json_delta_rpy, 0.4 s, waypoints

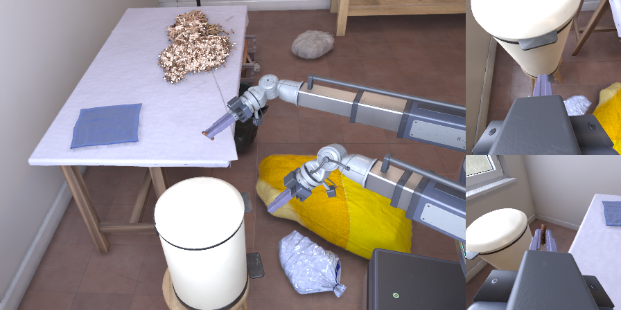R 849 -157 787, 66 67 -35, 64 -74 -20, 9. L 623 13 685, 60 15 -78, 23 -97 0, 0. Camera 493 766 1568, 22 -71 -66, -97 -25 -5

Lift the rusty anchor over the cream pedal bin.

{"right": {"position": {"x": -73.2, "y": 69.4, "z": 92.7}, "rotation": {"roll": 11.9, "pitch": -20.5, "yaw": 11.7}, "grip": 0.00}, "left": {"position": {"x": 0.1, "y": 0.0, "z": -0.1}}}
